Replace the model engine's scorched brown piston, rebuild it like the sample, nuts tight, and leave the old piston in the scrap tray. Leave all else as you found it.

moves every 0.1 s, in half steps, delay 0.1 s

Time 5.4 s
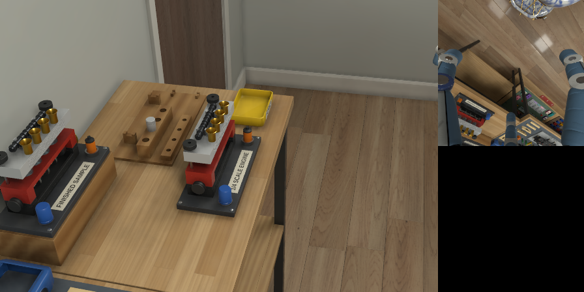C536 R617645512500600500498500400142t500418647i571541647m429541647e695605511

hold
R499502502500514500500t500506500i495497500m505497500
R498504504500538500500t500512500i490494500m510494500
R498510508500566500500t500511500i490494500m510494500
R497514510500592500500t500509499i491495499m509495499
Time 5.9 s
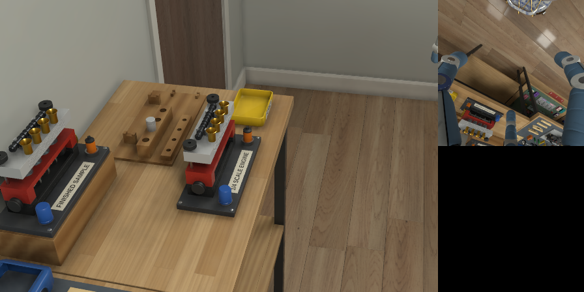C536 R617646513500600500479500402129t500427647i563536647m437536647e695605511

R496514512500606500500t500506500i491495500m509495500
R495514513500610500500t500505500i490495500m510495500
R495516513500612500500t500506500i490494500m510494500
R495516513500612500500t500507500i490494500m510494500
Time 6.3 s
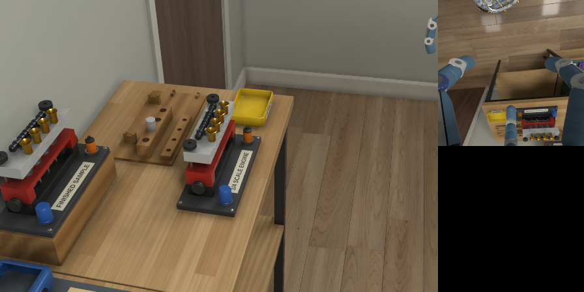C536 R616649515500600500416500446106t500436647i551530647m449530647e695605511

R496514512500610500500t500508500i490494500m510494500
R498514512502610501500t500508500i490494500m510494500
R497516514502612501500t500508500i490494500m510494500
R495514513499610502500t500508500i490494500m510494500
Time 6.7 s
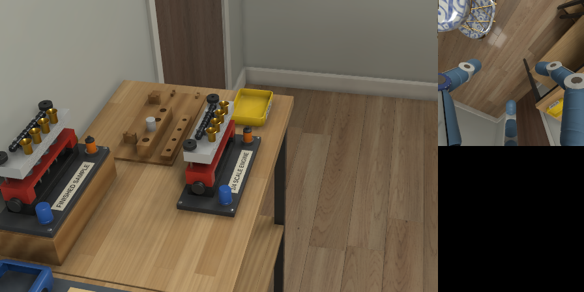C536 R615653518500600500403500526081t500446647i539523647m461523647e694605511

R495514513499610502500t500508500i489494500m511494500
R496516512500612500500t500511500i489494500m511494500
R496516512500612500500t500512500i490494500m510494500
R495514513500610500500t500512500i495497500m505497500
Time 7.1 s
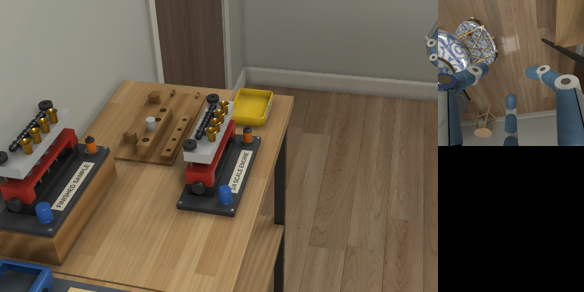C536 R614656521500600500454500589054t500458647i527516647m473516647e694605511

R498514512500610500500t500512500i496498500m504498500
R496516512500612500500t500506499i498499499m502499499
R496516512502612501500t500505498i490494496m510494496
R495516513502610501500t500503500i499499500m501500500
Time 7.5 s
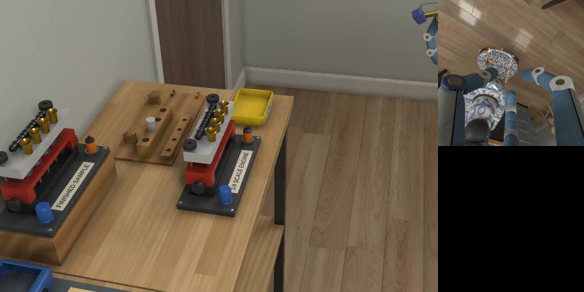C536 R613659523500600500534500594038t500470646i522513646m478513646e693605511

R496512512500592500500t500503501
R498508508500568500500t500503501
R498504504500538500500t500504499i495497498m505497498
R500500500500514500500t500502500i501501500m499500500
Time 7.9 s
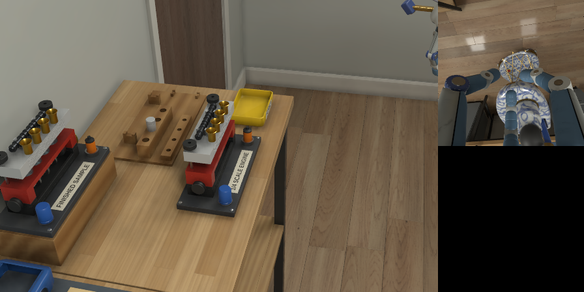C536 R612662526500600500582500558033t500474647i520512647m479512647e692605511

R500500500
hold
hold
B501500500
B504501499
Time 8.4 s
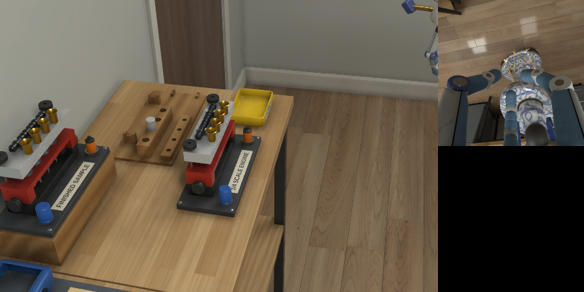C536 R612662526501600500583500555033t500475647i521512646m479512646e692605511

B509502497
B514504496
B518505495
B522506494
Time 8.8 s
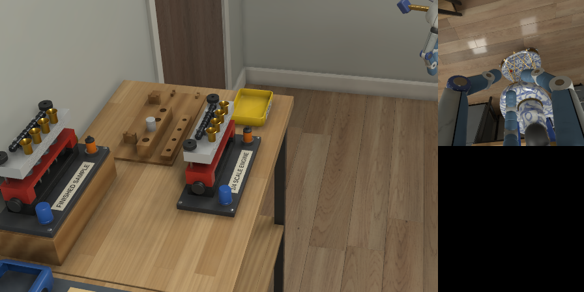C536 R609662526500600500584500555033t500475647i521512646m479512646e688605511

B525506492
B529507491
B533508490
B536509490
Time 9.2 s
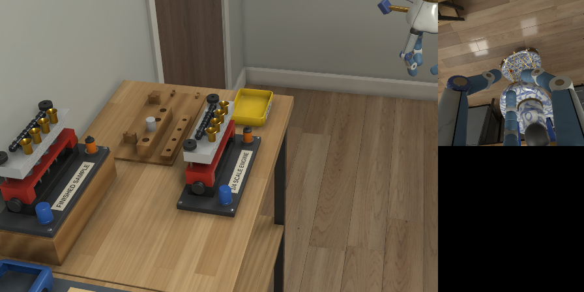C536 R598662526500600500585500553033t500475647i521512646m479512646e677605509

B540510488
B543511487
B544511487
B546511487
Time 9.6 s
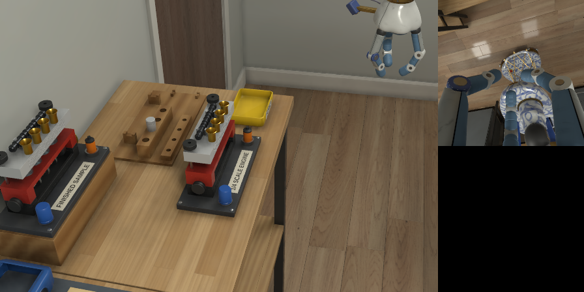C536 R582662527501600500587500550033t500475647i521512646m479512646e660605507

B548512486
B550513485
B551513485
B551512485
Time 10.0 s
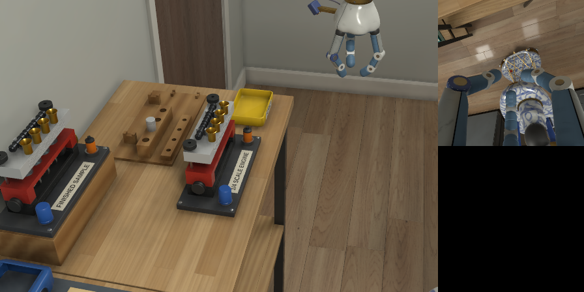C536 R562662528500600500589500547033t500475647i521512646m479512646e640605505

B551512485
B551513485
B550513485
B549512486
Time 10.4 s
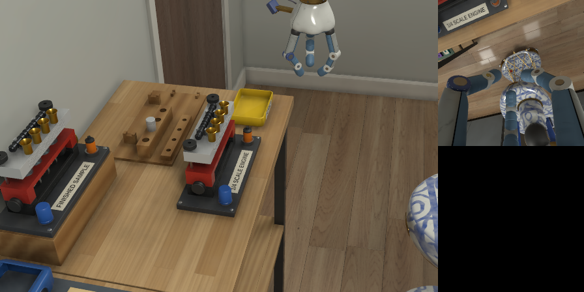C536 R541662531500600500591500542033t500475647i521512646m479512646e617605505

B548511486
B546511487
B543511487
B540511488
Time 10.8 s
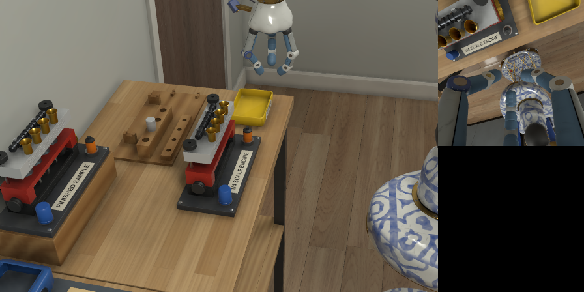C536 R521662534501600500592500539033t500475647i521512646m479512646e596605505

B538510489
B535509490
B531507491
B528507492
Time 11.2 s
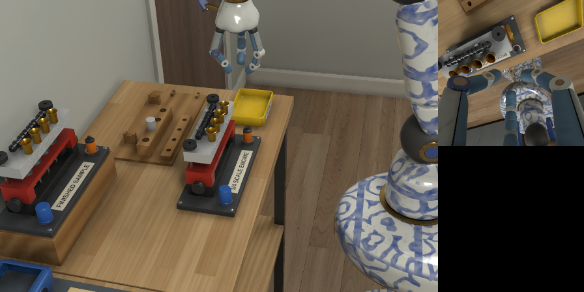C536 R505662537501600500593500535033t500475647i521512646m479512646e580605506

B524506493
B520505494
B515504495
B511503496
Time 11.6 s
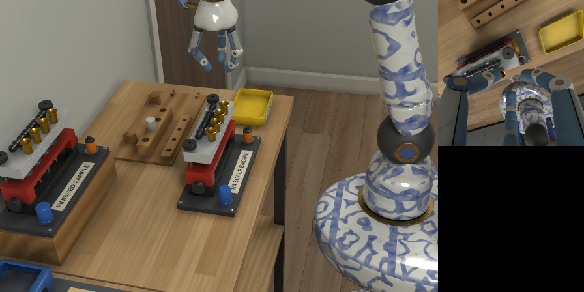C536 R495662540501600500594500533033t500475647i521512646m479512646e569605507

B507502498
hold
hold
R500502500
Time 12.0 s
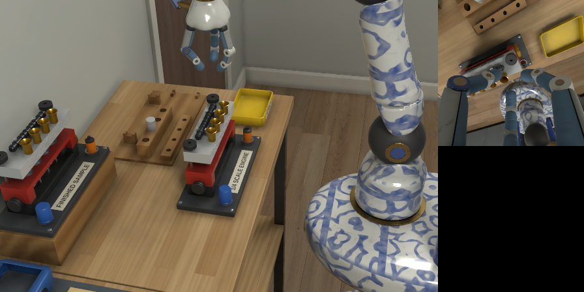C536 R492662541501600500594500533033t500475647i521512646m479512646e565605507

R499516502
R496532503
R498546504
R499556502
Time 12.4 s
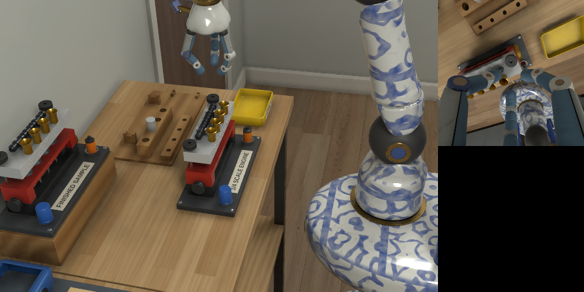C536 R492665541500600500594500533033t500475647i521512646m479512646e565605507

R500544500
R500526500502498501500
R500510500
R500502500
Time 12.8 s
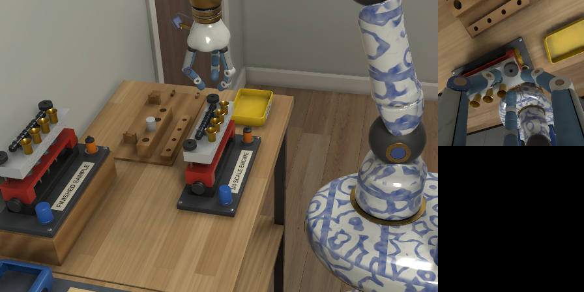C536 R492675541501600500594499533033t500475647i521512646m479512646e565605507

R500500500
hold
R500502500
R500514500
R500524500
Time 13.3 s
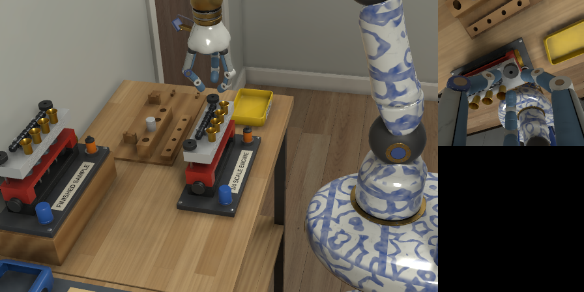C536 R492675541500600500594500533033t500475647i521512646m479512646e565605507

R499528502
R500528500
R500524500499502502500
R500518500t500503500i498499500m502499500
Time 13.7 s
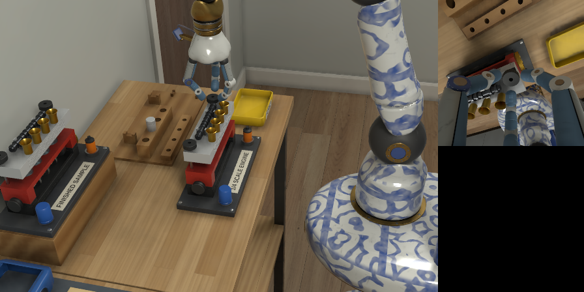C536 R492682541500600500594500533033t500475647i521512646m479512646e564606507

R502510501500500500500t500505500i496498500m504498500
Rt500505500
R500500500t500505500i496497500m504498500
R500500500500498500500t500501500i499499500m501499500
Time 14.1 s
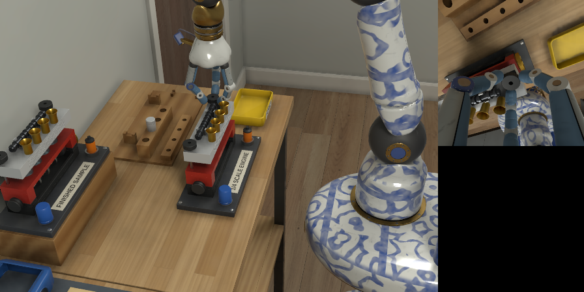C536 R492683541500600500594500533026t500479647i518511647m482511646e564606507

R500500500500486500500t500510495i489493494m511494494
R500500500500472500500t500518491i478487487m521488487
R500500500500466500500t500523487i473484481m527485482
R500498500500466500500
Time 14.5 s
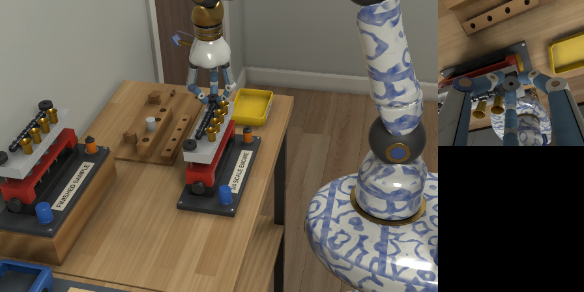C536 R492684542500600500589500546021t500482646i516511646m484509645e564606507

R500498500500466500500
R500498500500464500500i476482482
R502498501500466500500
R503498499500466500500
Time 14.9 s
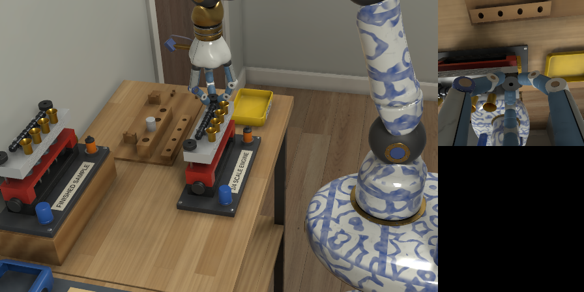C536 R491684542500600500574500567021t500482646i515511645m483508645e564606507

R501498498500466500500
R500498500500468500500t500516492i482486488m521490488
R500498500500480500500t500506498i493495497m508496497
R500498500500500500500t500499500i500501500m499500500
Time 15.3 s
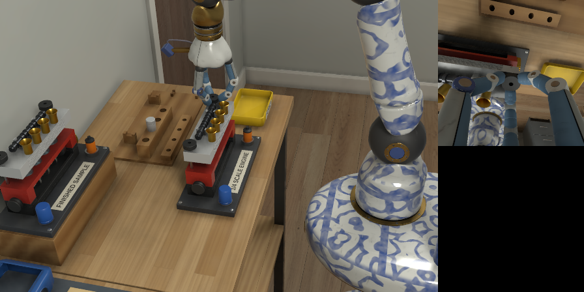C536 R492684542500600500556500583021t500482646i515511645m483509645e564606508

R500498500500536500500t500499500i501500500
R500500500500568500500t500499499i501500499m499501499
R500500500500582500500t500498499i501501499m499500499
R500500500500580500500t500498500i501502500m498500500
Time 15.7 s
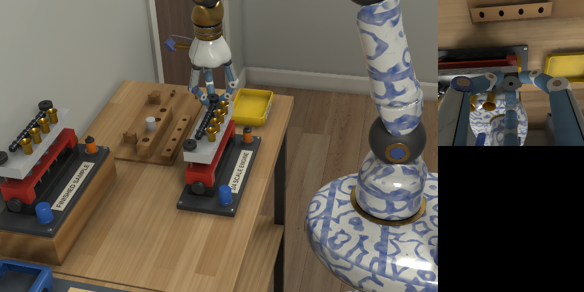C536 R492684542500600500580500560026t500479646i518511646m481510646e564606508

R500498500500550500500t500498500
R501500498500520500500t500501501i501498501m501501501
Rt500503501i498497501m503500501
Rt500504501
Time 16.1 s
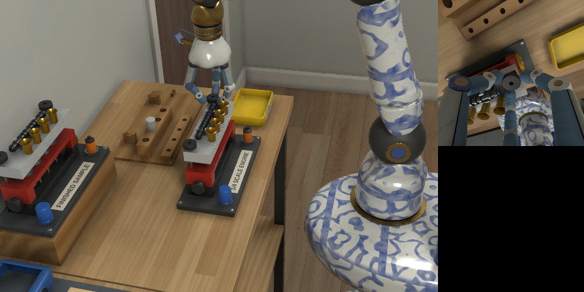C536 R492684541500600500595500532028t500478646i519512646m481511646e564606507

Rt500504500i499499500m504498500
R500498500500498500500t500504498i494496497m505497498
R502500501500486500500t500510494i486492492m512493493
R502500501500472500500t500516492i480488488m518489489
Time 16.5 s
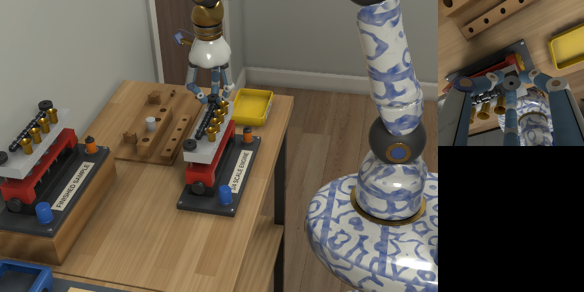C536 R492684541500600500594500534024t500480647i518511647m483510647e564606507

R500498500500466500500m518490489
R500498500500464500500t500516492i482488489m519491489
R500498500500464500500
R500498500500466500500i483487489
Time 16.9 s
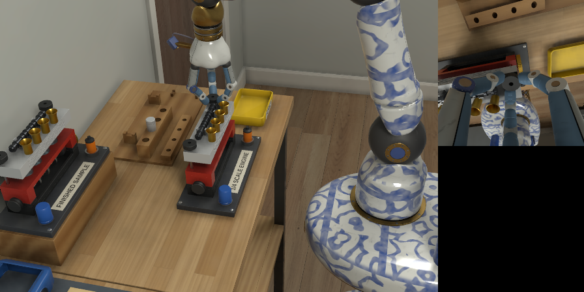C536 R492684541500600500582500557021t500482646i516511646m484508646e564606507

R500498500500466500500
R500498500500466500500
R500498500500466500500
R500498500500468500500
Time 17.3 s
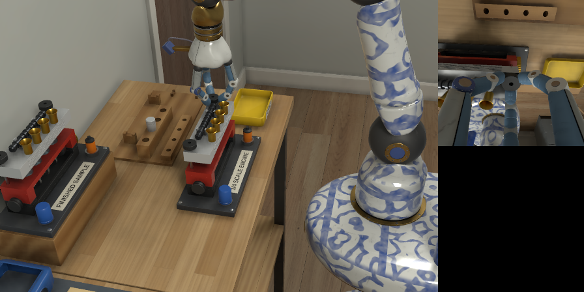C536 R492684541500600500565500576021t500482646i516511646m484509646e564606508

R500498500500480500500
hold
hold
hold
Ri483486489m520492489
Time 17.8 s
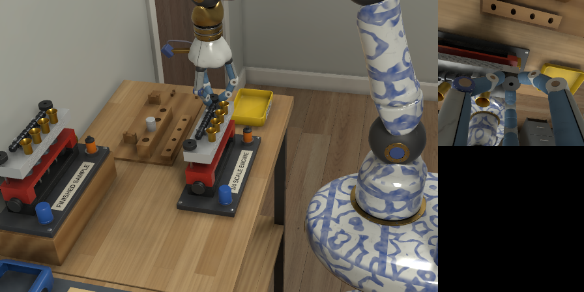C536 R492684541500600500556500583021t500482646i516511646m484509646e564606508

R500496500
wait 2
Rt500511495i487490493m515493493
Rt500504499i495496498m505498498
Rt500499500i501500500m499500500
Rt500499500i501500500m499501500
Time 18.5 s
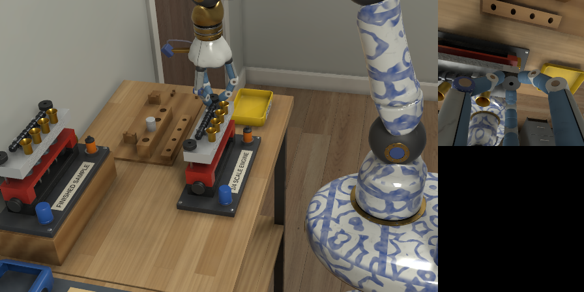C536 R492684541500600500556500583023t500481646i517511646m483510646e564606508

Rt500499499i501501499m499501499
Rt500499499i501501499m499501499
hold
Rt500499500i501500500
R500498500t500499500
R500494500500504500500t500498501i501500501m499501501
R500490500500508500500i501500501
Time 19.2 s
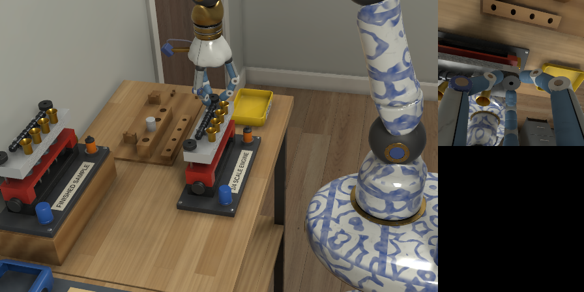C536 R492683541500600500556500583028t500478646i519512646m481511646e564606508

R500484500500508500500i501500501m499501501
R500480500500512500500t500502500i499499500m501499500
R500484500500534500500t500505500i496497500m504497500
R500494500500560500500
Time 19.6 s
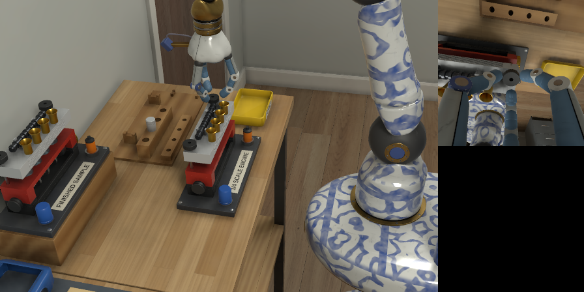C536 R491680541500600500561500579030t500477646i520512647m480512646e565606507

R500500500500570500500t500505500i496498500m504498500
R500500500500572500500t500505500i496498500m504498500
R500498500500570500500t500502499i497498499m503498499
R500500500500572500500t500509496i488493494m512493494
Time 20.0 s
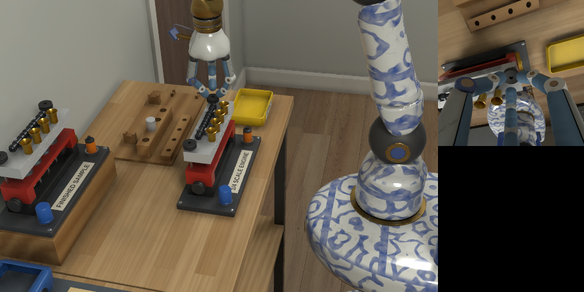C536 R492679541500600500591500542018t500484647i515509647m485509647e564606507

R500500500500572500500t500502499i497498499m502499499
R500502500500566500500t500508497i491495495m509495495
R500510500500542500500t500496502i504503503m496502503
R500518500500508500500t500502500i497498499m503498499
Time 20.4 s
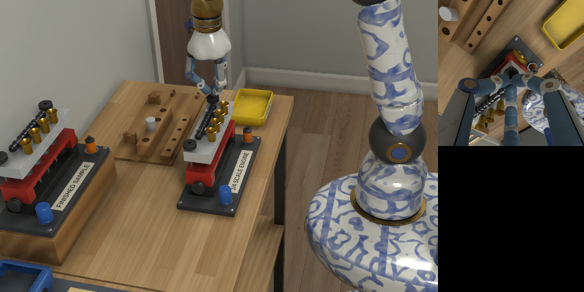C536 R491679541500600500600500491004t500490644i508505644m492505643e564606507

R500514500500454500500t500495502i505503503m495503503
R502506501500406500500t500496502
R503506499500382500500t500495503
R501506498500376500500t500494504i505503503m496503503
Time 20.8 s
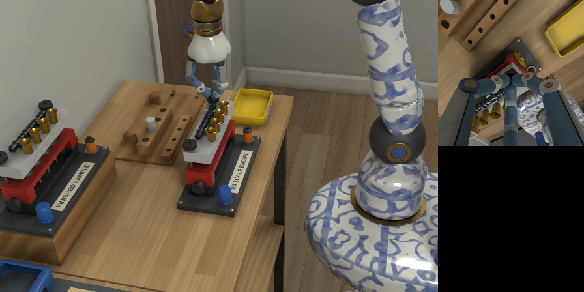C536 R491681542500600500598500518005t500489644i509505644m491505644e564606507

R501506498501378498500i505503503m496503503
R501508498501378498500t500493503i505503503m496503503
R501508498499376497500t500493503m495504502
R500508500499378497500t500492504i505503503m495504503
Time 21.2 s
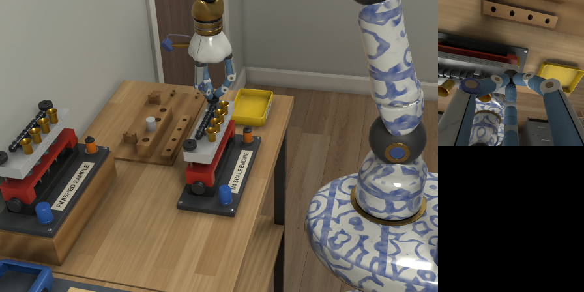C536 R491681542499600500547500588008t500489645i510506646m490506645e565605508

R500510500499378497500i506503503m495504503
R500510500500378500500t500492504m495504503
R500510500500376500500t500492503
R500510500501378498500t500491503i506502502
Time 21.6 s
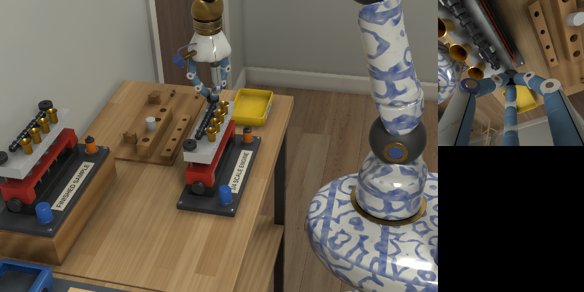C536 R491681542500600500461500592010t500488646i511507646m488506646e565606508

R500510500501378498500
R500510500499378497500t500491503i506503502
R500510500499376497500t500501499m495505502
R500510500501376498500t500505498i506502503m495505503
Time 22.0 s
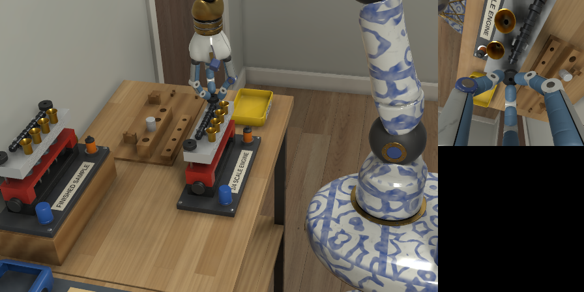C536 R492681542500600500404500528017t500479649i512508646m488506646e565606509

R500510500500378500500t500506498
R500510500499378497500i506501503m495505503
R500510500499378497500
R500510500501376498500
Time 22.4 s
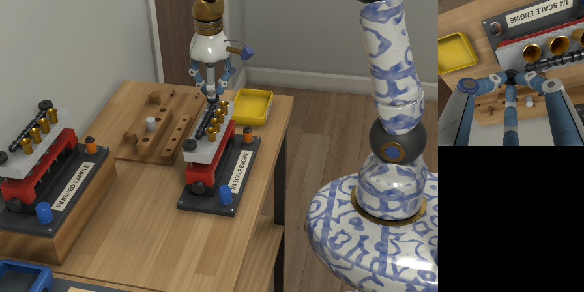C536 R492681542500600500418500443013t500485647i512508646m488507646e565606509

R500510500500378500500
R500510500501378498500i507500503m494505503
R500510500501378498500
R500510500501378498500i507500504
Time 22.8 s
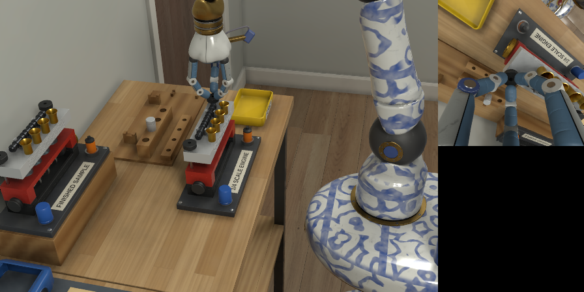C536 R492680542500600500493500400013t500485647i512508646m488507646e566606510

R500510500500376500500m494506504
R500510500500384500500
R499512502500428500500
hold
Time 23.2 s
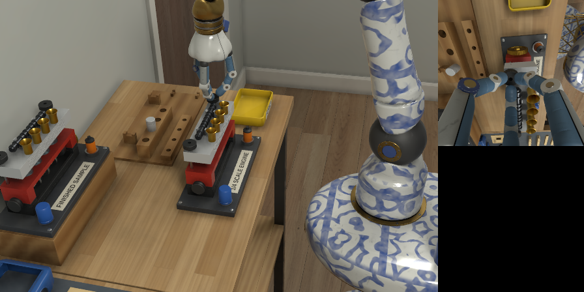C536 R492680541499600500572500430013t500485647i512507647m487507647e566606510

R500512500500494500500i508501503
hold
R500510500
R499500502
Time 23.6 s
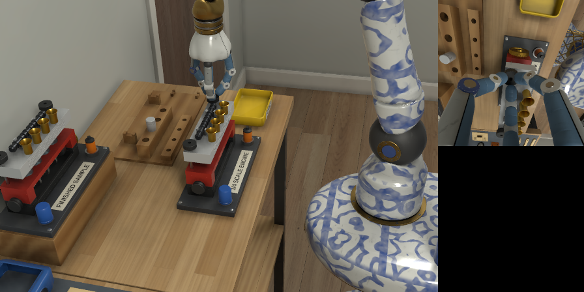C536 R492680541499600500579500439013t500485647i512507647m488507647e566605510

R499492502500506500500
R500490500500548500500m500500499
R500494500500594500500i497500499m504496498
R500498500500614500500i494499498m504496498
